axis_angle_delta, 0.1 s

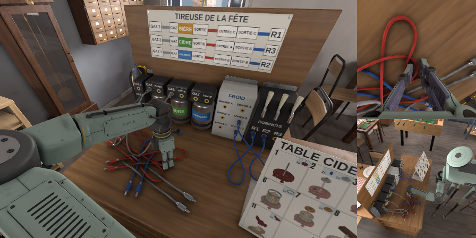R 574 225 22, -9 -10 -99, -63 -76 13, 18. Base. Camera 235 32 564, 72 30 -63, 38 -92 0

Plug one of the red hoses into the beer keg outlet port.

position: -0.2 -0.2 -0.2; rotation: 0.75 -0.66 0.00 6.8; gripper: 1.8
base: 0.0 0.0 0.0
